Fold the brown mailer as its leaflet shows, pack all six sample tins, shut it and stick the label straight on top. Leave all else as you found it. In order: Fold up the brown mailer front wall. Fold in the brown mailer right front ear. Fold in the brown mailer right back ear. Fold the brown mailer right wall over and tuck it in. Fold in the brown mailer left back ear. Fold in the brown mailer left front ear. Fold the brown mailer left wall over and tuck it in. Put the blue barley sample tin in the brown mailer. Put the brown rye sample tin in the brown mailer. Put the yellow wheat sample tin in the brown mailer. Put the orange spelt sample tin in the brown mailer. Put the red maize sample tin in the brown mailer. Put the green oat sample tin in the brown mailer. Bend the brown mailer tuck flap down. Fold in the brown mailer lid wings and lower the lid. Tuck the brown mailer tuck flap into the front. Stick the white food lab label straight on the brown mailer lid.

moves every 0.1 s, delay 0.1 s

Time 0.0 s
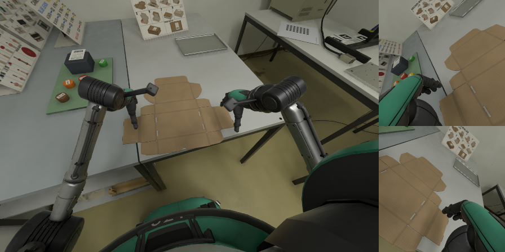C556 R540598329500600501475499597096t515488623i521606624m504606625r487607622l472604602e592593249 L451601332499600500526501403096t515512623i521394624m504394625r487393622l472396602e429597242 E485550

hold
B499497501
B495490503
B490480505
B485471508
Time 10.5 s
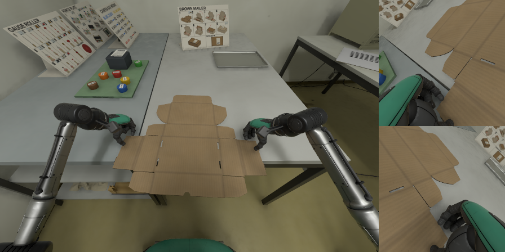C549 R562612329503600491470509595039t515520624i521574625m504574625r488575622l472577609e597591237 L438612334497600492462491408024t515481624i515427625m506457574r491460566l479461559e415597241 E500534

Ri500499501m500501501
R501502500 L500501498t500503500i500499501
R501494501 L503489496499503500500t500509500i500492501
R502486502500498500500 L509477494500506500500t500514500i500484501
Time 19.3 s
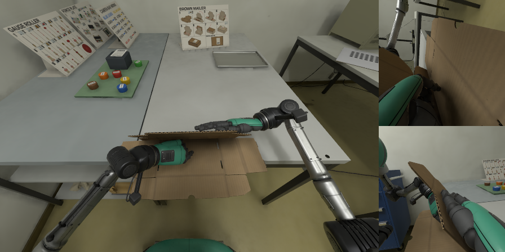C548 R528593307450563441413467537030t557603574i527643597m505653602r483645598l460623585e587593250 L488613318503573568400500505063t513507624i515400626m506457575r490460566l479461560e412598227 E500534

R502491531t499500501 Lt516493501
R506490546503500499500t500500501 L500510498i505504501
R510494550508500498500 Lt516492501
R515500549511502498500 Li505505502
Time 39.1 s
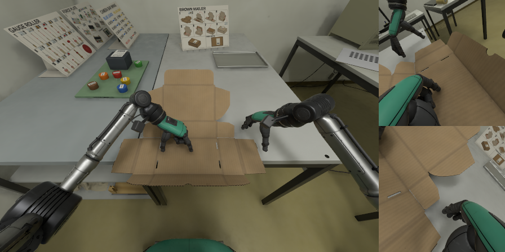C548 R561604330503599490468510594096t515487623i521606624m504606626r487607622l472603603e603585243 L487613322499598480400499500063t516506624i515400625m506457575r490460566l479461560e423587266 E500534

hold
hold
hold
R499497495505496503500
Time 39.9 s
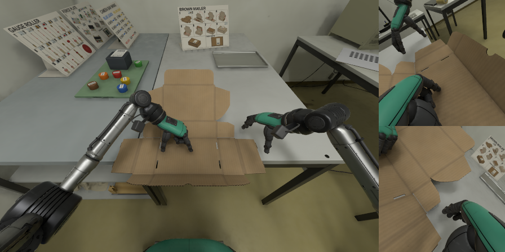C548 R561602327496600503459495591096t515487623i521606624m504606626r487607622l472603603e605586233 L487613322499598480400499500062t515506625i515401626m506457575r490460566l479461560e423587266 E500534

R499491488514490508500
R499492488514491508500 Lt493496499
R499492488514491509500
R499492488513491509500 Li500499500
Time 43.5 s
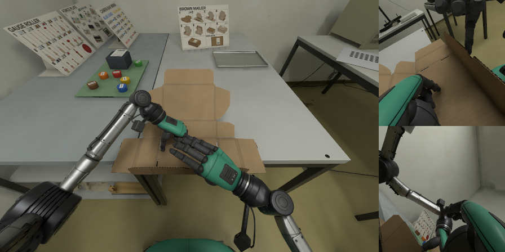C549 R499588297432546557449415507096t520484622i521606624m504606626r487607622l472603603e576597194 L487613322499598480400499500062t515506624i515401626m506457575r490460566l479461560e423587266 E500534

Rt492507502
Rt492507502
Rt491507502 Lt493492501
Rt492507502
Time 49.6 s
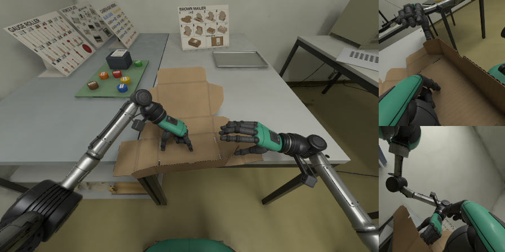C548 R532592314417553518445416496096t516487623i521606624m504606626r487607622l472603603e597593228 L487613322498598480400498502062t515505625i515399625m506457575r490460566l479461560e423587267 E500534

R463501497501483504500t498502501 Li499503500
R466504485500484504500
R472507476500487503500
R481508476500491502500t500502501 Lt505493501i498504501
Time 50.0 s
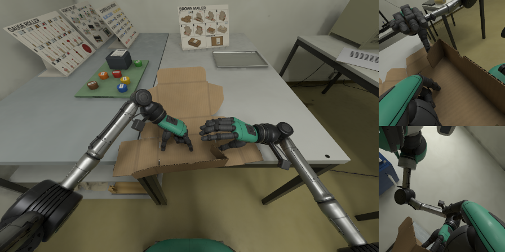C549 R517592312413549498452414483096t515487623i521606624m504606626r487607622l472603603e589595241 L487613322498598480400499502062t515505625i515399625m506457575r490460566l479461560e423587267 E500534

R491505486500495501500
R504499503499501500500
R518490521499509498500e511493502 Li498505501
R530486528500515497500
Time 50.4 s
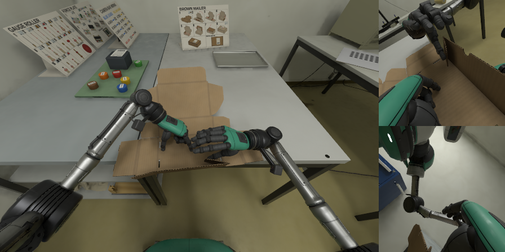C548 R513593306413548492455413479096t514489623i521606624m504606626r487607622l472603603e587596240 L487613322498598480400499502063t515506624i515399625m506457575r490460566l479461560e423587267 E500534

R538488522500518496500t501499500
R539495519499517496500 Lt505493501i499505501
R536500528499513497500 Li499506501
R531504540500507497500
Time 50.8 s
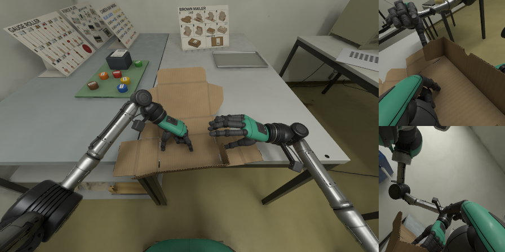C548 R527589316416552512447416491096t515488623i521606624m504606626r487607622l472603603e594593236 L487613322498598480400499502063t515506624i515400625m506457575r490460566l479461560e423587267 E500534

R526506549500501497500 Lt505493502
R521507553500497497500e492483554
R520507555500497498500e488476559 Lt505492502
R516505545500498498500e488477549 Li499506502
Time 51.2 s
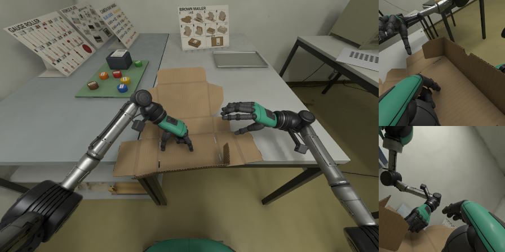C548 R539591335418555515444418493096t515488623i521606624m504606626r487607622l472603603e593589251 L488613322499598480400499502063t515506624i515400625m506457575r490460566l479461560e423587267 E500534

R508503524
hold
hold
hold
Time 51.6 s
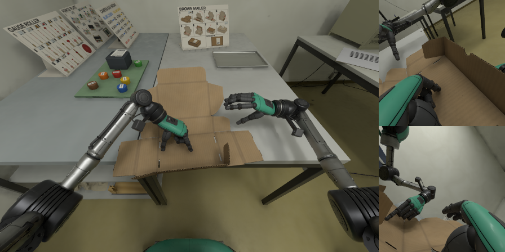C548 R543592346418556513443418492096t515488623i521606624m504606626r487607622l472603603e589582264 L488613322498598480400499502062t515506624i515401626m506457575r490460566l479461560e423587267 E500534

hold
hold
R500502501 Lt504492501i498506500
hold
hold
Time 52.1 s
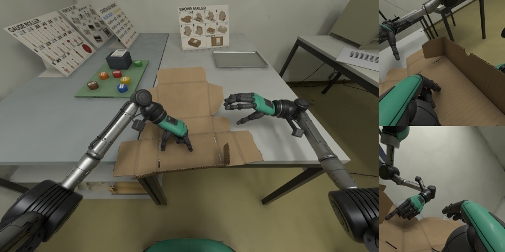C548 R544592346418556514442419492096t515488623i521606624m504606626r487607622l472603603e590583264 L488613322499598480400499502063t515506624i515400625m506457575r490460566l479461560e423587267 E500534

Lt504492502
R500501501
R500502503 Lt504491502i499508501
R498510516
R493518530 Li499508502
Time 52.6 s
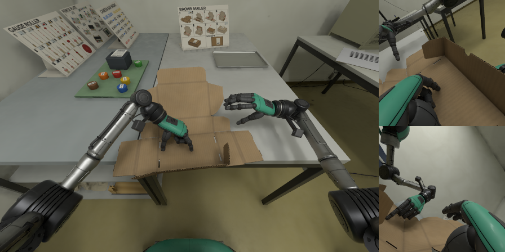C548 R544592346418556514443419492096t515488623i521606624m504606626r487607622l472603603e589582264 L488613322499598480400499502063t515507624i515400625m506457575r490460566l479461560e423587267 E500534

R486518530
R481513520500499499500
R478507510 Lt504491502
R478502502 Li499509502
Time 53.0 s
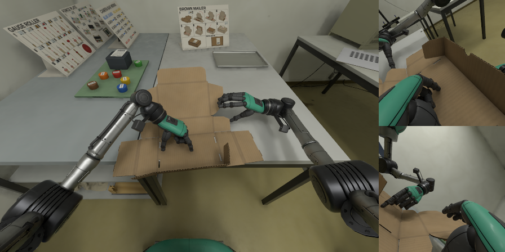C549 R539598356418556513443418492096t515488623i521606624m504606626r487607622l472603603e580576277 L488613322499598480400499502063t515506624i515400625m506457575r490460566l479461560e423587267 E500534

R485494489
R493485476
R494480469500501502500e522524462
R490479469499501503500t503501501 Lt503491502
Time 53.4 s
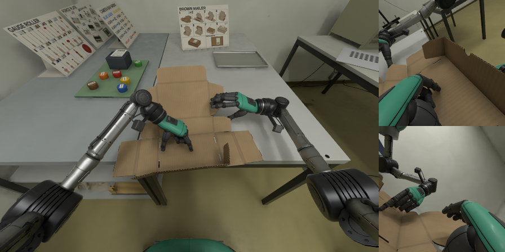C548 R533596352419557513442419491096t513487623i521606624m504606626r487607622l472603603e582581271 L488613322499598480400499502063t516507624i515400625m506457575r490460566l479461560e423587267 E500534

R482482474499500504500t503501501
R475486479500499506500
R467493487500499507500
R464501495500499507500t502502501
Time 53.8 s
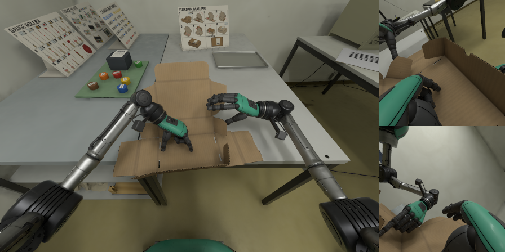C548 R525588341416553513446416491096t515486622i521606624m504606626r487607622l472603603e586589259 L488613322499598480400499502063t515506625i515400625m506457575r490460566l479461560e423587267 E500534

R464511504500499506500t502503501 Li499509502
R469518509500499505500
R480514508t501502501 Lt503492501
R494505504
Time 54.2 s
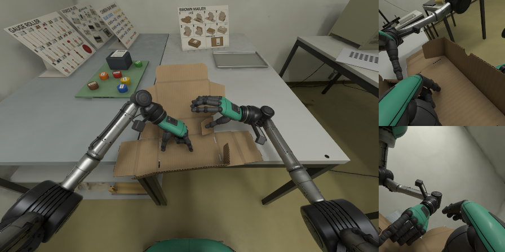C548 R511591341412546512453412490096t517489623i521606624m504606626r487607622l472603603e576592261 L488613322499598480400499502063t515506625i515401626m506457575r490460566l479461560e423587267 E500534

R516490501500501498500
R535479500499501495500t499500500e528492496
R547483504499501493500e532487500
R551496511499501492500t498499500e525484505
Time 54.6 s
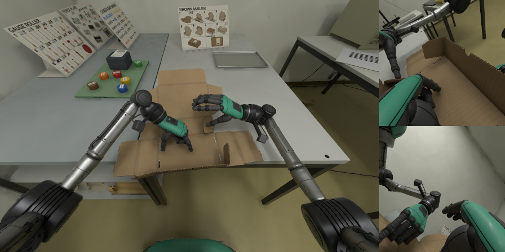C548 R516588342413548512451413491096t517489624i521606624m504606626r487607622l472603603e580590260 L488613322499598480400499502063t515507624i515401626m506457575r490460566l479461560e423587267 E500534

R552510515498502494500e517484508 Lt503491502i500509501
R551517516498502495500t499499500
R550522515497502495500
R547522514497502496500t500499500
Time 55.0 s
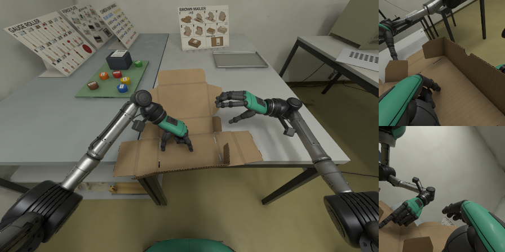C548 R538590346418556514443418494096t515488623i521606624m504606626r487607622l472603603e588584263 L488613322499598480400499502063t515507624i515400625m506457575r490460566l479461560e423587267 E500534

R531515510498502497500
R512506505 Lt502490502
hold
Li499510502
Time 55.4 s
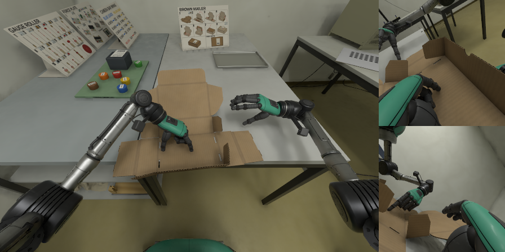C548 R551596350421559514440420497096t515488623i521606624m504606626r487607622l472603603e590579268 L488613322499598480400499501063t515507624i515400625m506457575r490460566l479461560e423587267 E500534

hold
hold
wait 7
R500509503 L498512498499499500500
R500516504 L498510498500499499500
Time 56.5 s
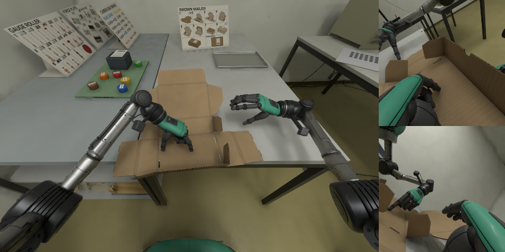C548 R551596350421560514440420497096t515488623i521606624m504606626r487607622l472603603e590579268 L488613322499598480400499501063t515507624i515400625m506457575r490460566l479461560e423587267 E500534

R499517503 L498508499500499498500i500510502
R499512501 L498506499500499497500
R499507501 L498504499500499496500
L499503499500500496500i500504501
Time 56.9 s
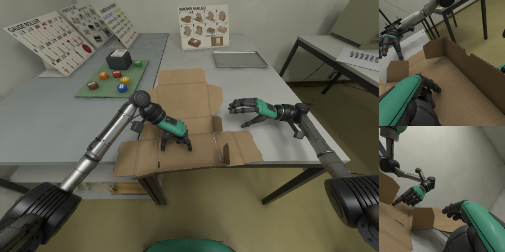C549 R551601351421559514440420497096t515488623i521606624m504606626r487607622l472603603e588579269 L488613322501598481400501501060t515507624i515406626m506457575r490460566l479461560e422587266 E500534

L500502499501500496500i500498500
L500501500501499495500i500492499
R500502500t499498499 L500501500t501492501i500492498
Rt499497499
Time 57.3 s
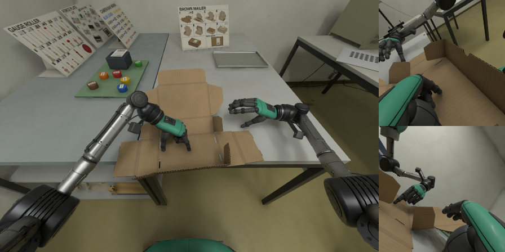C548 R551602351421560514439421497096t516489624i521606624m504606626r487607622l472603603e588579269 L487612322504598483400505501058t516504625i515407627m506457575r490460566l479461560e422588264 E500534

Lt500494501
Lt499495501
R500502500t499496499
R501502497 Lt499496501
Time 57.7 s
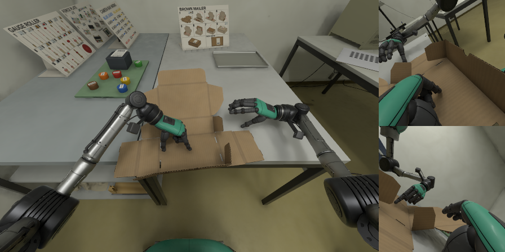C548 R551602351421560514439421497096t515490624i521606624m504606626r487607622l472603603e588579269 L487612322506598483400506500057t516503625i515405627m506457575r490460566l479461560e422588264 E500534

R501502491t500495498
R503502486500501500500 Lt498497500
R504503482499504500500
R505503481499506501500e516514467 Lt497498500
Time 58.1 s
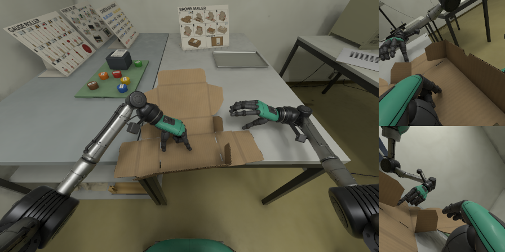C548 R552602347422560515439421498096t513488623i521606624m504606626r487607622l472603603e590581265 L488612322506598483400506500057t516503625i515405627m506457575r490460566l479461560e422588264 E500534

R504503481499506501500t504495499
R504502481499506501500 Lt497499500
R504502481499507501500t505494499
R503502486500505501500t506494498 Lt498499500
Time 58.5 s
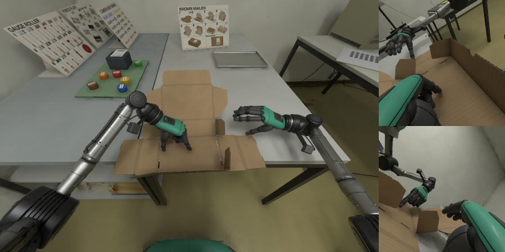C549 R554601340423560522439421503096t512489623i521606624m504606626r487607622l472603603e596586252 L488612322506598483400506500058t516504625i515405627m506457575r490460566l479461560e422588264 E500534

R501502493t506494498 Lt498499500
R500502498t506494498 Lt498499500
hold
Lt498499500
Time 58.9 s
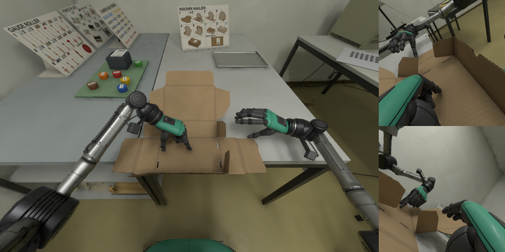C549 R554601337424560525439421505096t515488623i521606624m504606626r487607622l472603603e598588246 L488612322506598483400506500058t515505625i515405627m506457575r490460566l479461560e422588264 E500534

Rt505494498
Rt505494498 Lt498500500
R500502500
R504496503 L500505499500500500500
R509489504499499500500t504495498 L501507498500500502500
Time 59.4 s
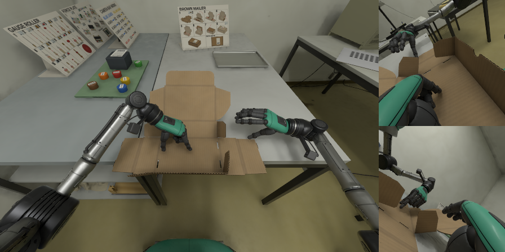C549 R554601337424560525440420505096t517488623i521606624m504606626r487607622l472603603e598588246 L488612322506598483400506500059t515505625i515405627m506457575r490460566l479461560e422588264 E500534

R514483488500500501500 L502509498500500502500
R515483467501502502500t497503502 L502510498500500502500
R512490452501503503500t495504502 L501511497499500502500
R509496448502504504500t496504502e511502441 L501512497499500501500
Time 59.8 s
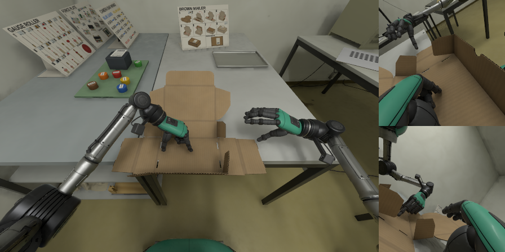C548 R560595329423558526441420505096t519484622i521606624m504606626r487607622l472603603e601587240 L489613321501599483400501500063t514509624i515405627m506457575r490460566l479461560e422588265 E500534

R508499447502504505500t498502501 L500512497t501495501i501494498
R508502448502504505500 Li501494498
R507518461502503504500 L500512498499501501500t502493501i501493497
R505534476 Li501492497
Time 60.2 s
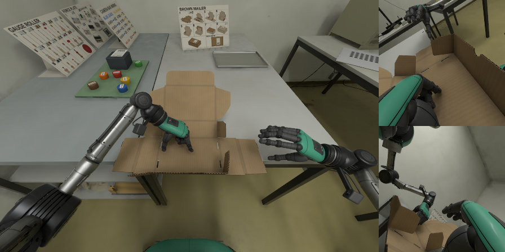C548 R563595308422553533446416506096t516487623i521606624m504606626r487607622l472603603e603587215 L489613321500599483400500500063t513509623i514405627m506457575r490460566l479461560e423588265 E500534

R496538490e491506494 L500512498t502493502i501492496
R487530498 Lt502492502i501490495
R481509501 Lt502492502i501489495
R481488502 Li501490496
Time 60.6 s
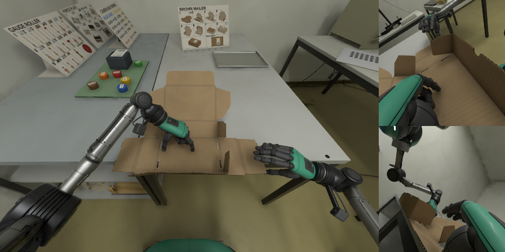C548 R560608304421552534447415505096t515487623i521606624m504606626r487607622l472603603e599590210 L489613321499599484400499501067t513510623i515398623m506457575r490460566l479461560e423588265 E500534

R485470501 Lt503489503i501496499
R488460501t500503501e507493494 Lt503488503i500499501
R487457501e508492495 Lt503487503i500502502
R484458501t500504502e507494497 Lt504487502i500504502
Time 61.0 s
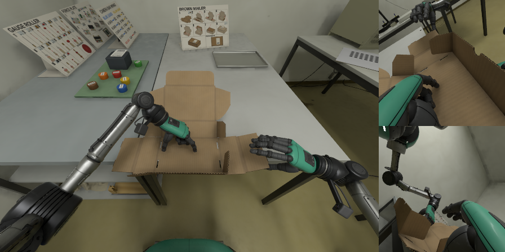C548 R554595304422552533446416505096t515486622i521606624m504606626r487607622l472603603e599589208 L489613321497599484400497501070t514509624i516392622m506457575r490460566l479461560e423588266 E500534

R479461501e505496499 Li500506502
R475464501e504497502 Li500508503
R469468501t500503501e503498504 Lt504487503i499509504
R465473501e503500506 Lt504486503i499511504
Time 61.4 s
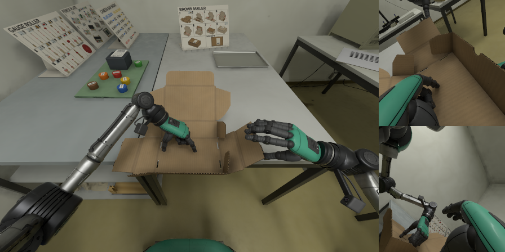C548 R545580304421552533446416506096t515488623i521606624m504606626r487607622l472603603e602587208 L489614321498599484400498501069t514509623i516393623m506457575r490460566l479461560e423588266 E500534

R461479501e502501509 L499510498499499498500i499512503
R458485501e501502511 Li500512503
R456490501t501502501e500503513 Lt505485503i500513503
R458494501e499504515 Li500514503
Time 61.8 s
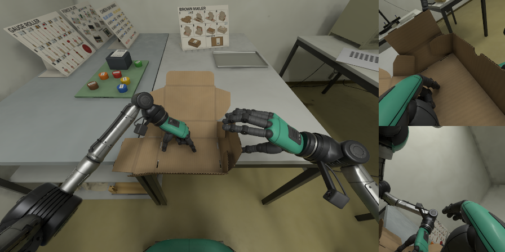C548 R528572304421552533446416506096t514488623i521606624m504606626r487607622l472603603e603587212 L489613321499599484400499501069t514510623i515395624m506457575r490460566l479461560e423588266 E500534

R472497501 Lt505484503i499515503
Li499515503
R498501501 Li499516503
Li499516503
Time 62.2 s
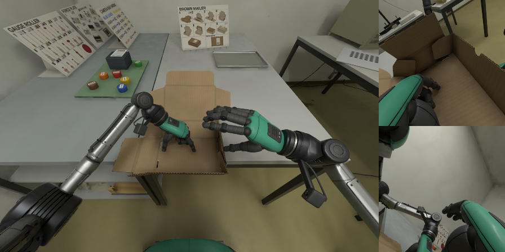C548 R519570304421552533446416505096t515488623i521606624m504606626r487607622l472603603e603587217 L489613321499599484400499501068t514510623i515397624m506457575r490460566l479461560e423588265 E500534

R501501501t501504501i500494501m500498500r500498500l500498501 Li500517503
R519502500500501500500t500509501i500488501m500493500r500492500l500494503
R539505499t500511501i500485501m500489500r500489500l500490505 Li500517503
R550509499500501500500t500513501i500488500m500489500r500489500l500489504 Li500517503
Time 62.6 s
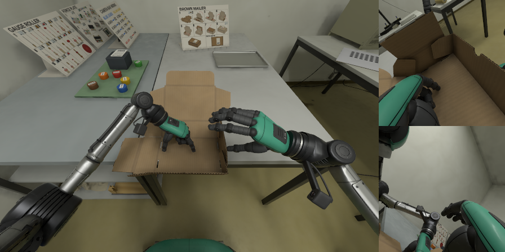C548 R524571303422552534446416506091t515494624i521596625m504602626r487602622l473598606e603587215 L489613321500599484400500501067t515509623i515399625m506457575r490460566l479461560e423588265 E500534

R552513500499501500500t500513500i500488500m500489500r500489500l500488503e500496483
R551516503497499498500t500498500i500488500m500488500r500489500l500490501e506492492 Li500517503
R550517506495497496500i500488500m500488500r500489500l500489500e513489503 L498510498
R550517509493495493500i500495500m500488500r500489500l500496500e519485514 L498498497499497501500i500517503
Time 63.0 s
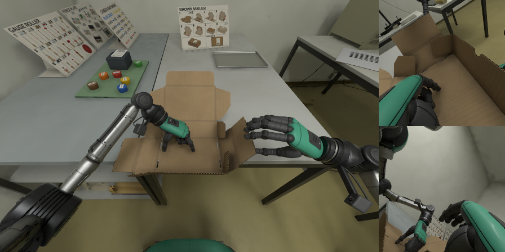C548 R545576303422554533445417507067t515502625i521581625m504587626r487587622l473583609e603586208 L489613322500599484400500501065t515509624i515401625m506457575r490460566l479461560e423588266 E500534

R550518512491493491500i500495500m500489500r500489500l500495500e523481522 L497485496500494502500
R547520513490492490500t500512501i500496500m500500499r500493500l500498500e523479527 L496474496503489503500t500495501i500510502
R541526512491493490500t500501500i500498500m500498500r500499500l500499500e519481528 L497469496506485504500t497507499i500492499
R526537511494494492500t500505500i500499500m500498500r500499500l500499500e509491525 L498473495506483505500t497510498i500486497
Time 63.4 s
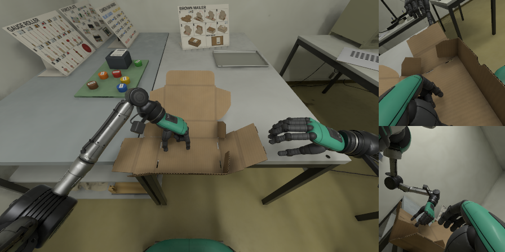C549 R565584307427566518435425511059t515502625i521574625m504578625r487576622l473577609e612579215 L488605319498599486401497490044t518495626i515416628m506457575r490460566l479461560e421587264 E500534

R511544509497495495500t500506499e499501522 L498477495506483505500t497509498i500487497
R502532506498497497500t500509500 L498481494505483504500t499505499
R500513502t500511500 L499484493504483503500
Rt500512500 L500488490503482503500
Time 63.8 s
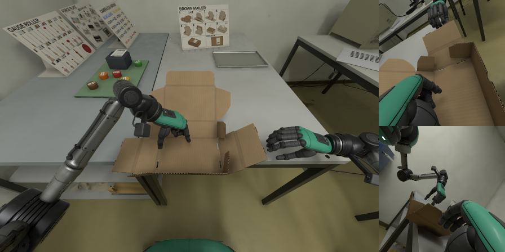C549 R570598310430571511430429511051t515509625i521574625m504575625r487575622l473577609e613578224 L487596318494600494407493465059t515505624i515406627m506457575r490460566l479461560e417587262 E500534

Rt501517498i500491499m500495499 L502491489502482503500
Rt500502500i501500500m500499500 L504494488501482502500
Rt500503500i500500499 L505497487500482501500
Rt500497500i500505500m500503500 L505498487500482500500
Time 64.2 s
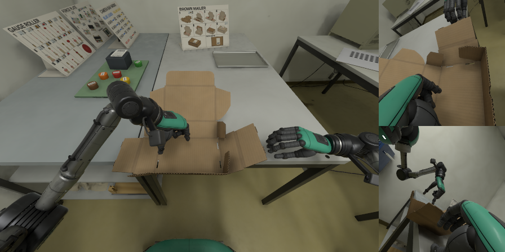C549 R570599310430571511430430511036t515521624i521570625m504572625r487575622l473577609e613578224 L488593313493600495420491441059t515506625i515405627m506457575r490460566l479461560e417589260 E500534

L505498487500482500500
Rt500499500m500501500 L505498486500482500500
L505498486500482500500
L505498487500481500500
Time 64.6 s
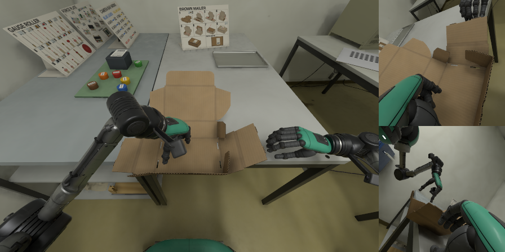C549 R570599310430571511430430511040t515519624i521574625m504575625r487575622l473577609e613578224 L490592308495600493438492422059t515506625i515405627m506457575r490460566l479461560e419591257 E500534

L506498486499481501500
L505498486499482501500
L505498486500482501500
L505498486500482500500
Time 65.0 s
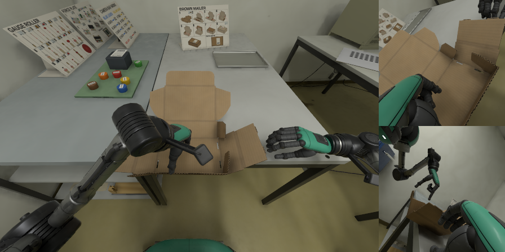C549 R570599310430571511430430511040t515519624i521574625m504575625r487575622l473577609e613578224 L493591302497600492462491408060t515506625i515405627m506457575r490460566l479461560e423594257 E500534

L506498487500483500500e499490517
L503499492499489501500e490484521
L500500498499495501500e493490513
hold
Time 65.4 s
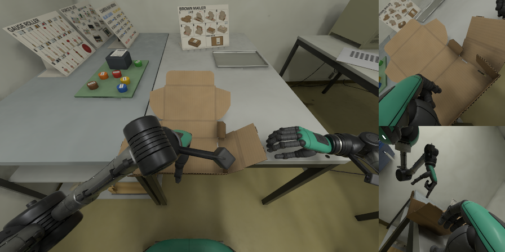C549 R570598310430571511430430511040t515519624i521574625m504575625r487575622l473577609e613578224 L494591297498600491481491402060t515506625i515405627m506457575r490460566l479461560e424591261 E500534

hold
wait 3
R500499499
hold
hold
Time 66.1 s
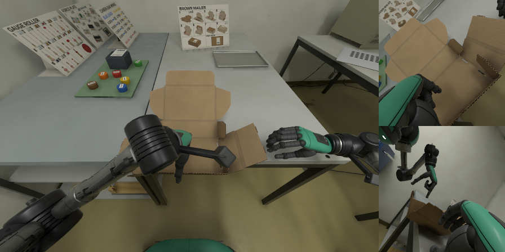C549 R570598310430571511430430511040t515519624i521574625m504575625r487575622l473577609e613578224 L495591297499600491481491402060t515506625i515405627m506457575r490460566l479461560e424590262 E500534

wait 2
Lt500501500i502494499m499499509r500500503l500500501
Lt500504499i504491498m498488532r499501521l501503511
Lt500506499i505490498m498459548r496476549l499493536
Li504493498m498446540r497448553l494462547
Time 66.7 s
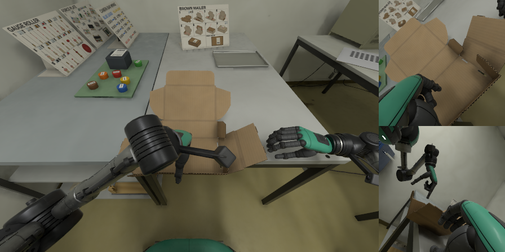C549 R570598310430571511430430511040t515519624i521574625m504575625r487575622l473577609e613577224 L495591297499600491481491402066t515508624i518399626m505453595r490462578l480464566e424590262 E500534

Lt500503499m499451520r498435533l491434531
Lm500471503r500458509l493445510
Lm500487499r501481498l498471495
Lr500491499l501489495
